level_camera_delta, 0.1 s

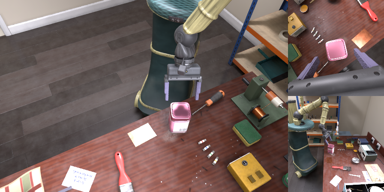R 138 701 519, 1 89 -47, -100 0 -1, 101. Camera 870, 0 80 60, 100 0 0

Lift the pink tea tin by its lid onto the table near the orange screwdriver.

R500470514500500500500
